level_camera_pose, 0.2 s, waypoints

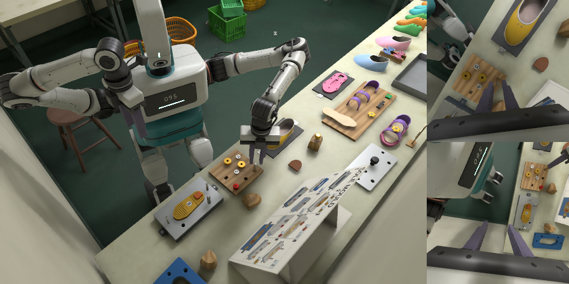R -258 645 590, 0 100 0, 70 0 -72, 57. L 126 872 620, 0 100 0, 100 0 -5, 24. Base. Camera 954, -3 77 63, 100 4 0
R435661397500600500570500428057 L532718405500600500600500495024 B500500500

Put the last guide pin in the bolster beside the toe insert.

L531721404500600500600500495024
